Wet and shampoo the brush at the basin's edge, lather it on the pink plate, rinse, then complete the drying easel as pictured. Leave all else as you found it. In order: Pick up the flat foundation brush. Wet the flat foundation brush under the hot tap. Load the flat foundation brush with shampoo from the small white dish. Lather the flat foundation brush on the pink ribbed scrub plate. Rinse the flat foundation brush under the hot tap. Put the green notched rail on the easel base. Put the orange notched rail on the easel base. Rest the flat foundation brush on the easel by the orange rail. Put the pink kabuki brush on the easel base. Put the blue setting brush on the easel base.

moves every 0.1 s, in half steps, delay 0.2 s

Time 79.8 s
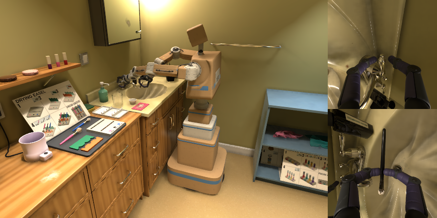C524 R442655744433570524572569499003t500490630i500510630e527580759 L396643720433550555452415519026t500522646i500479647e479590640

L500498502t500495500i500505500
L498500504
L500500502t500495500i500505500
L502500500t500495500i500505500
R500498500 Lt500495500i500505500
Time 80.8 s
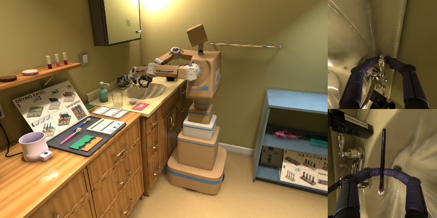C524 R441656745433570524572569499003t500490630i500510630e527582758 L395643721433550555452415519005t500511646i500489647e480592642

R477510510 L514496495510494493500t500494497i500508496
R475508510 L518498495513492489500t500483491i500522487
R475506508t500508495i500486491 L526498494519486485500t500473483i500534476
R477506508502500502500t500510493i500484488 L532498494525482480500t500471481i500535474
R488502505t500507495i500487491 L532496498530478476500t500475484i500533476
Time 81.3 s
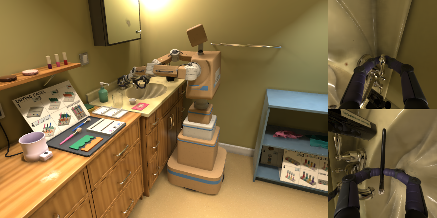C524 R433659748433571523573569500003t500490630i500510630e526587753 L396643720433550555445417509000t500508646i500495646e478591638

Rt500509494i500485489 L532496502532476473500
Ri500486490 L530496504534476473500
Rt500508495i500487491 L529496506534476471500
L527496508534478473500i500534475
L527496510534478473500e502512500
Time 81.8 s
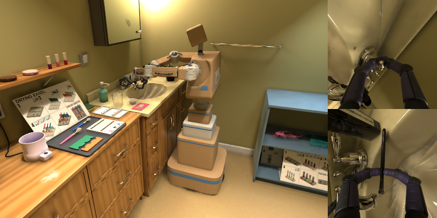C524 R430660748433570524572569500003t500490630i500510630e525589751 L402644719432550554430434473000t500505645i500496645e476594633

L525494510534478473500e502514504
L523494510532478475500
L519494509521486484500
L513492507508496493500
hold
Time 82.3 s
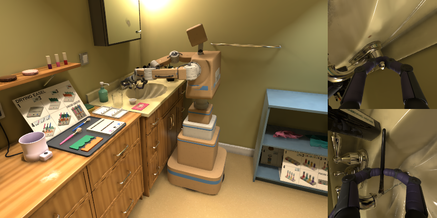C524 R430660748433570524572569500003t500490630i500510630e525589751 L405645721433550555427464442000t500506645i500496645e476597631

hold
hold
hold
hold
R506498504
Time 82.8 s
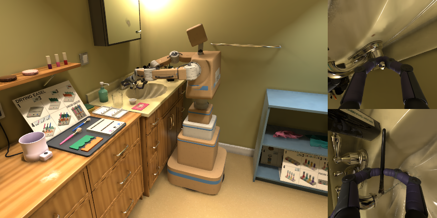C524 R430660748433570524572569500003t500490630i500510630e525589751 L405645721433550555427466441000t500506645i500496645e476597632

hold
hold
hold
hold
hold
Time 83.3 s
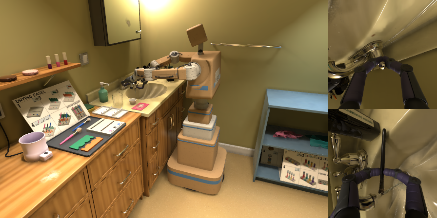C524 R430660749433570524572569500003t500490630i500510630e525589751 L405645721433550555427466441000t500506645i500496645e476597632

hold
hold
hold
hold
hold
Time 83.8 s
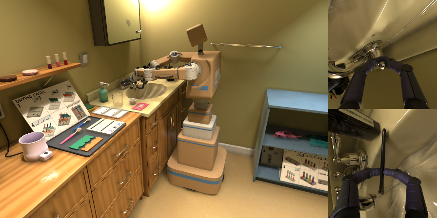C524 R430660749433570524572569500003t500490630i500510630e525589751 L405645721433550555427466441000t500506645i500496645e476597632

hold
R502496502
R502496500
R502496498
hold
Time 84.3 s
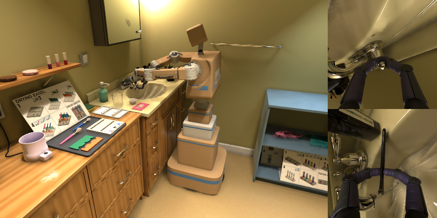C524 R430660749433570524572569500003t500490630i500510630e525589750 L405645721433550555427466441000t500506645i500496645e476597632

R506496500
R510498497
hold
R510496501
R510496501
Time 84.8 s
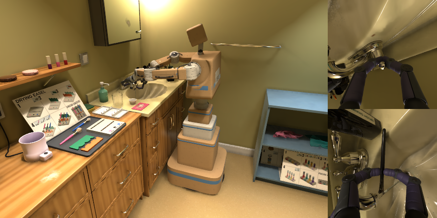C524 R430660748433570524572569500003t500490630i500510630e525589750 L405645721433550555427466441000t500506645i500496645e476597632

R510496501
hold
R508496503
R506496504
R502496506
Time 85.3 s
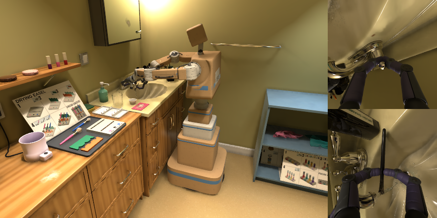C524 R431660748433570524572569500003t500490630i500510630e525588751 L405645721433550555427466441000t500506645i500496645e476597632

hold
R502496502
R500496502
hold
R504498500
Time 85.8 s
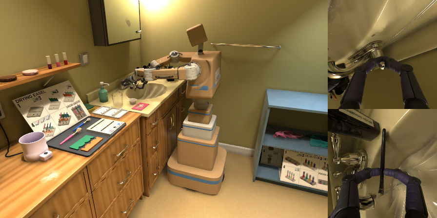C524 R430660749433570524572569500003t500490630i500510630e525589751 L405645721433550555427466441000t500506645i500496645e476597632

R504496498
R506496498
R508496499
R510496499
R510496499
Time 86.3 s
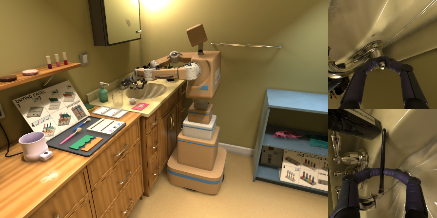C524 R429660748433570524572569500003t500490630i500510630e525589750 L405645721433550555427466441000t500506645i500496645e476597632

R510496499
R510496501
R508496503
R506498504
R504496504
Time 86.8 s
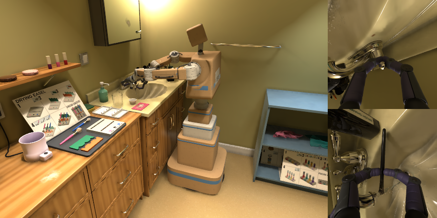C524 R431660748433570524572569500003t500490630i500510630e525588751 L405645721433550555427466441000t500506645i500496645e476597632

R504496506
R502496506
hold
R500496500
hold
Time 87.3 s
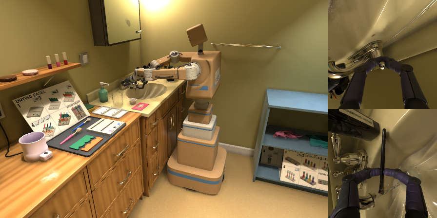C524 R430660749433570524572569500003t500490630i500510630e525589751 L405645721433550555427466441000t500506645i500496645e476597632

R502496500
R504498500
R506498498
R510496497
hold
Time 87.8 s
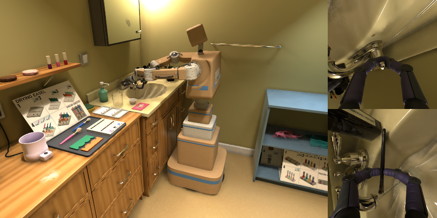C524 R429660748433570524572569500003t500490630i500510630e525590750 L405645721433550555427466441000t500506645i500496645e476597632

R510496501
R510496501
R510496501
hold
R506496504
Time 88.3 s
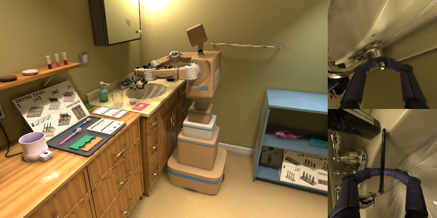C524 R430660748433570524572569500003t500490630i500510630e525589751 L405645721433550555427466441000t500506645i500496645e476597632

R506496506
R504496506
R502496504
hold
hold
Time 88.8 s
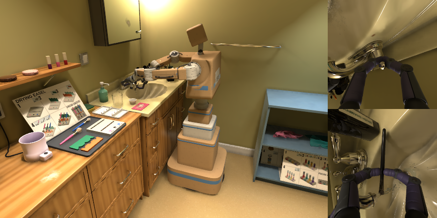C524 R430660749433570524572569500003t500490630i500510630e525589752 L405645721433550555427466441000t500506645i500496645e476597632

hold
R504496502
R502496502
R500498500
hold
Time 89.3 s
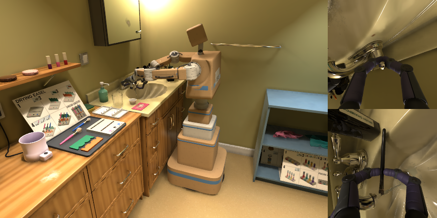C524 R430660749433570524572569500003t500490630i500510630e525589751 L405645721433550555427466441000t500506645i500496645e476597632

R504496500
R506496500
R508496497
R510496497
R510496499
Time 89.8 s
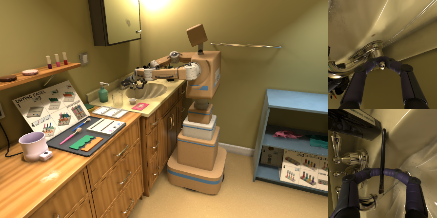C524 R429660748433570524572569500003t500490630i500510630e525589750 L405645721433550555427466441000t500506645i500496645e476597632

R510496501
R510496501
R510496503
hold
R504496506
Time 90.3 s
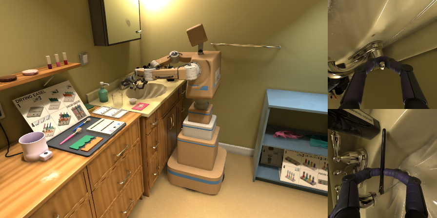C524 R431660748433570524572569500003t500490630i500510630e525588751 L405645721433550555427466441000t500506645i500496645e476597632

R502496506
R502498504
R502498502
R500496502
hold
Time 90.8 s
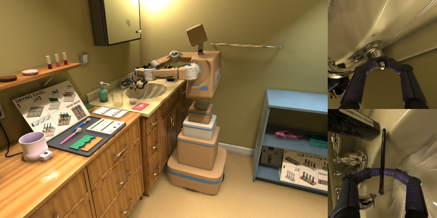C524 R430660749433570524572569500003t500490630i500510630e525589751 L405645721433550555427466441000t500506645i500496645e476597632

R504496500
R504496498
R506496498
R508496497
R510496499
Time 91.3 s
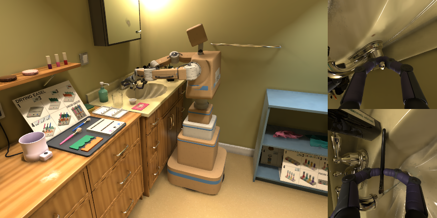C524 R429660748433570524572569500003t500490630i500510630e525589750 L405645721433550555427466441000t500506645i500496645e476597632

hold
R510496501
R510496501
R508496503
hold
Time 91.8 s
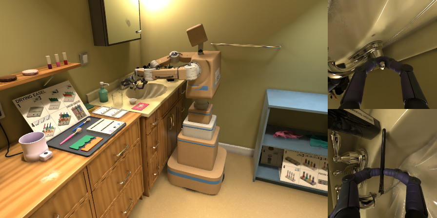C524 R430660748433570524572569500003t500490630i500510630e525589751 L405645721433550555427466441000t500506645i500496645e476597632

R506498504
R504498506
R502496506
R500496504
R500496500
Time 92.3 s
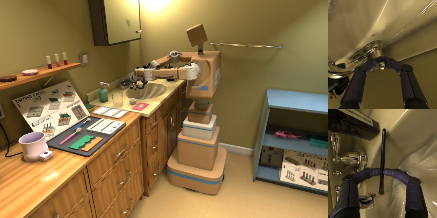C524 R430660749433570524572569500003t500490630i500510630e525589752 L405645721433550555427466441000t500506645i500496645e476597632

R502496500
R504496500
R504496500
R506496498
R508496497
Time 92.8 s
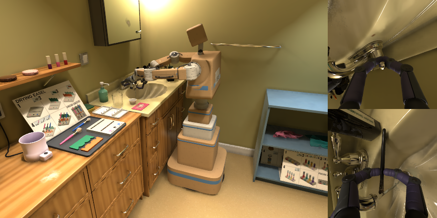C524 R429660749433570524572569500003t500490630i500510630e525589750 L405645721433550555427466441000t500506645i500496645e476597632

R510496497
R510496501
R510496501
R510498501
R508496503
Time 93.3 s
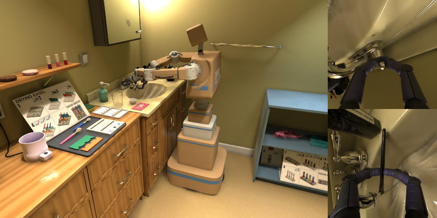C524 R430660748433570524572569500003t500490630i500510630e525589751 L405645721433550555427466441000t500506645i500496645e476597632

hold
R506496504
R504498506
R502496506
hold
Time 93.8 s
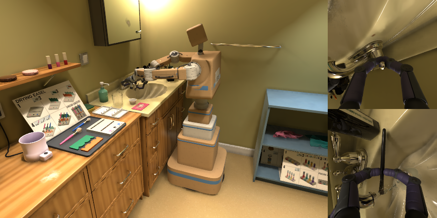C524 R431660748433570524572569500003t500490630i500510630e525589752 L405645721433550555427466441000t500506645i500496645e476597632

hold
hold
hold
hold
hold
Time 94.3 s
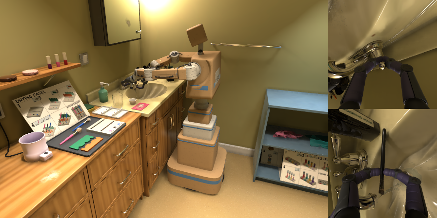C524 R430660749433570524572569500003t500490630i500510630e525589752 L405645721433550555427466441000t500506645i500496645e476597632

R502498502
hold
R502496500
R502496498
R504496498
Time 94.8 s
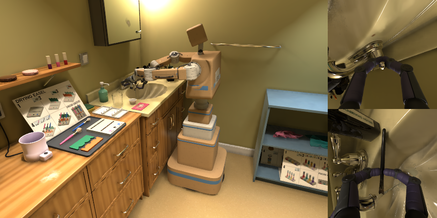C524 R430660749433570524572569500003t500490630i500510630e525589751 L405645721433550555427466441000t500506645i500496645e476597632

R506496500
R508496499
R510496499
R510496499
R510496499
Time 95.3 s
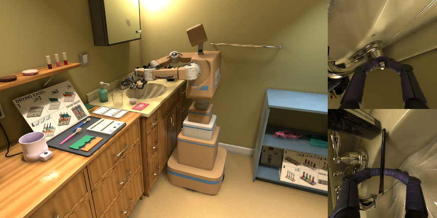C524 R430660748433570524572569500003t500490630i500510630e525589750 L405645721433550555427466441000t500506645i500496645e476597632

R510496501
R508496503
R506496504
R506496504
R504496506
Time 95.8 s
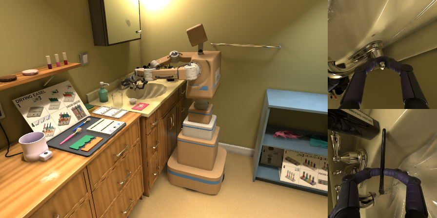C524 R431660748433570524572569500003t500490630i500510630e525589752 L405645721433550555427466441000t500506645i500496645e476597632

R502496506
R500498504
R500498502
R502496500
R504496498
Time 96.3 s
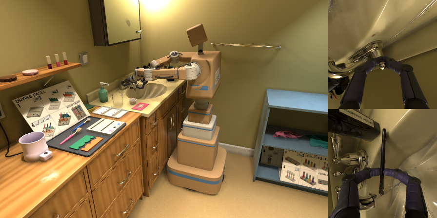C524 R430660749433570524572569500003t500490630i500510630e525589751 L405645721433550555427466441000t500506645i500496645e476597632

R504496498
hold
R508496499
R510496497
R510496499
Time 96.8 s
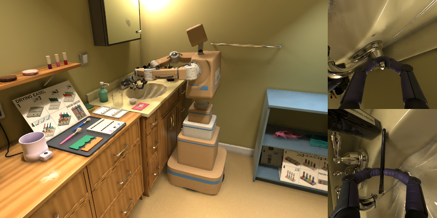C524 R429660748433570524572569500003t500490630i500510630e525589750 L405645721433550555427466441000t500506645i500496645e476597632

R510496501
R510496501
R508496503
hold
R506498504
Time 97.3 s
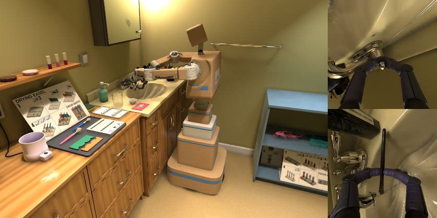C524 R431660748433570524572569500003t500490630i500510630e525589751 L405645721433550555427466441000t500506645i500496645e476597632

R504498506
R502496506
hold
hold
hold
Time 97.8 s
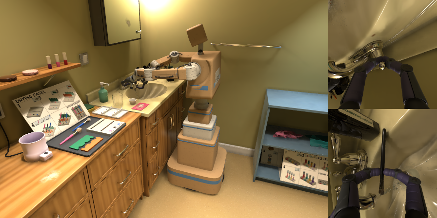C524 R430660749433570524572569500003t500490630i500510630e525589752 L405645721433550555427466441000t500506645i500496645e476597632

hold
hold
hold
hold
L512486503i500534475
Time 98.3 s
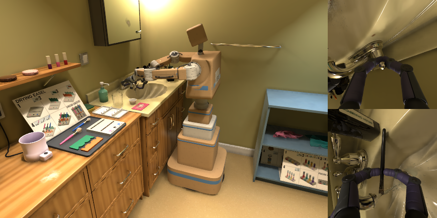C524 R430660749433570524572569500003t500490630i500510630e525589752 L405645721433550555427466441000t500506645i500496645e476597632

L512480499t500483489i500524484
L514476497t500500497i500503496
L514470497t500512500i500487501
L514466495t500513501i500485501
L510466493t500511501i500487500
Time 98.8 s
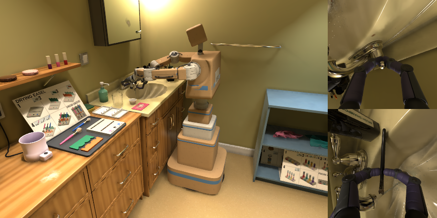C524 R430660749433570524572569500003t500490630i500510630e525589752 L406644720433551554426466442000t500508645i500494646e476596630

Rt500507496 L495486486i500493499
L483496483t500501500i500498500
L479498482i500501500
R506496498 L474500480i500506500
R512496495 L468502480i500511499
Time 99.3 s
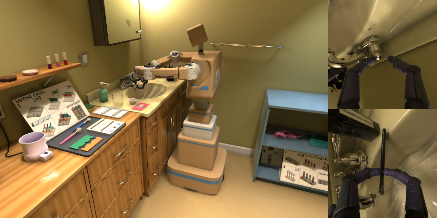C524 R431660749433570524572569500003t500490630i500510630e525589751 L405639718434550556426467442031t500520646i500473647e475594627

R518494495 L465502485i500514498
R525492492 L465502491i500516498
R533488489 L467502494i500517498
R537486487 L472500498i500517497
R535488489t500509494i500485489 L478500498i500518497
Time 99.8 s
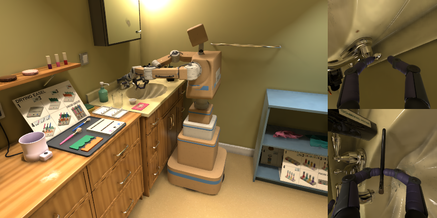C524 R435659747433570524572569500003t500490630i500510630e526586756 L398639715434551556425467442030t500520646i500473647e476595630

R522492494t500511493i500482487 L482500497i500518496
Rt500512492i500480485 L482500497i500520496
R500500500t500509494i500485489 Li500522495
Rt500507495i500487491 Li500523495
Li500524495
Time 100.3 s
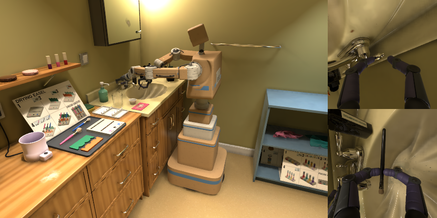C524 R441657745433570524572569500003t500490630i500510630e527584758 L397639716436551557424467444030t500520646i500474647e476595632

Li500525494
R498498500 Li500526494
R496498498 Li500527493
Li500528493
Li500529492
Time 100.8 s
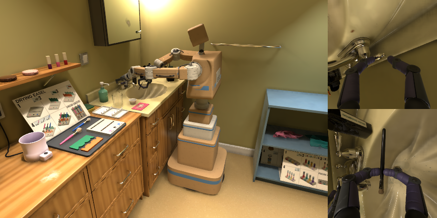C524 R440658745433570524572569500003t500490630i500510630e527584758 L397639716436551557424468444029t500520646i500475647e476595632

Li500529492
Li500530491
Li500530491
Li500531490
Li500532490
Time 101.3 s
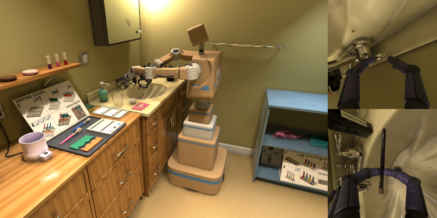C524 R440658745433570524572569500003t500490630i500510630e527584757 L397639716436551557424468444027t500520646i500476647e476595632

hold
Li500532489
Li500533489
hold
R502496498 L479496492t500504500i500529489
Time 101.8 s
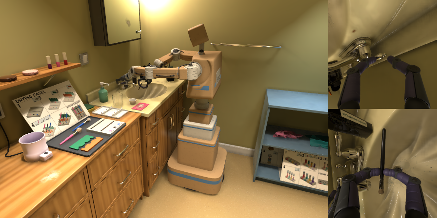C524 R440658745433570524572569500003t500490630i500510630e527584757 L398639716437552558423468444026t500520646i500478647e476595632

R523474492 L494486478t500516500i500516493
R549444482500498498500 L517472459500490504500t500527500i500501498
R561422485502492496500t500509495i500485490 L544472444502490498500t500535500i500474504
R566410499504484494500t500511493i500483488e531424544 L565470435504488494500t500537500i500443506e489480415
R565410511505478492500t500513492i500481486 L570480424503484490500t500527500i500446502
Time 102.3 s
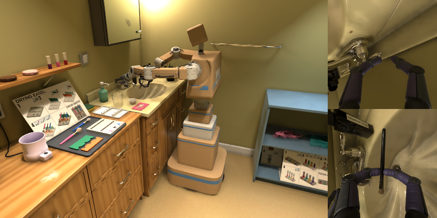C524 R446651743433571522573568501003t500490630i500510630e529575763 L399636711434551555426467441035t500539646i500488643e473592620

R560412521507474487500t500514490i500479483 L570492418503480486500t500514500i500461498
R556412526507470485500t500516489i500476481 L568496417503478482500t500506500
R554412524505470488500t500516488i500476480 L568498415503478482500t500505499i500493498
R537438515503480492500 L570496412503478482500
R517474507502492496500 L568496415505478482500t500502499e509478455
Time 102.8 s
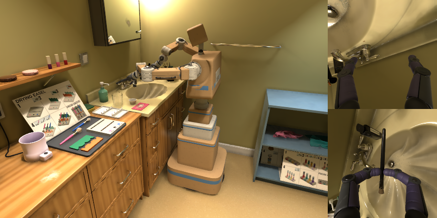C524 R462628746435575511576562522003t500490630i500510630e544557778 L417633689432557546434478428126t500573647i500428647e474590600

Ri500476482 L564496415503478482500t500499500e509466463
Rt500512491i500481486 L566496413502478480500e511450463
Rt500508495i500486491 L568496415502478480500e519436462
Ri500487492 L568496415502478480500e525434462
L570498412502478480500e531438460
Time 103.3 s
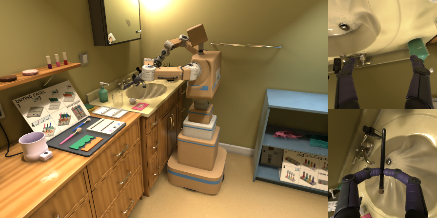C524 R465623748437577508576559528003t500490630i500510630e546556779 L434633665433566535447491416126t500575646i500426647e478579587

L566498417503478482500e535442459
L546498444501484486500e524462476
L520498476e510486493
Le502494502
L502498502
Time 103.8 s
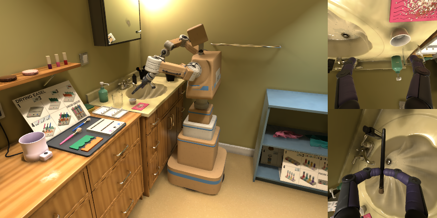C524 R465622748437577508576559528003t500490630i500510630e546556779 L449633646438574527461501408126t500574646i500426647e485568578

hold
hold
hold
R504496502
L502498504
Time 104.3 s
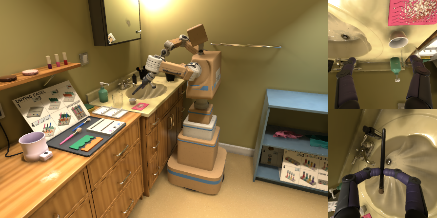C524 R465622748437577508576559528003t500490630i500510630e546556779 L449633646438574526462500408126t500574646i500426647e485567578

R504496502
L502496502
hold
hold
hold
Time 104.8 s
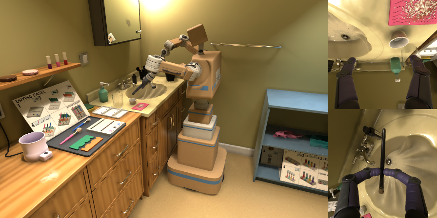C524 R465622748437577508576559528003t500490630i500510630e546555779 L449633646438574526461500408126t500574646i500426647e484567578

B500505500
B500512500
B500518500
B500525500
B500532500
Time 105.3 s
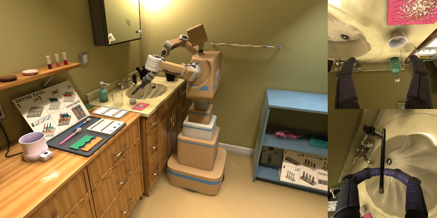C524 R464622745437577508576559528003t500490630i500510630e544555775 L448633643438574526462500408126t500574646i500426647e483567574

B500538500
B500543500
B500550501
B499554501
B499559500
